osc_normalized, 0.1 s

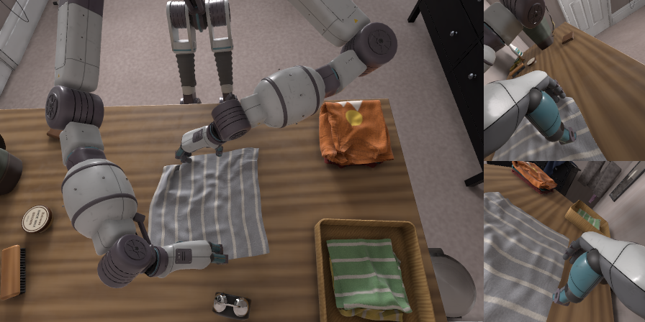R 872 68 841, 0 -1 -100, -4 100 -1, 81, tips 21 7 153, 30 109 155, 5 108 155. L 548 58 841, -1 1 -100, -6 100 1, 82, tips 21 -8 153, 30 -110 155, 6 -109 154. Base. Camera 938 231 1641, -41 -5 -91, 1 100 -6

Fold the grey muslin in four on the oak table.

[-0.009, 0.008, -0.035, 0.000, 0.000, 0.007, -0.36, 0.000, 0.000, 0.000, 0.000, 0.000, 0.000, 0.000, 0.000, 0.000, -0.008, 0.000, -0.039, 0.001, 0.000, 0.017, -0.33, -0.005, 0.017, 0.000, 0.000, 0.000, 0.000, 0.000, 0.000, 0.000, 0.000, 0.000, 0.000]
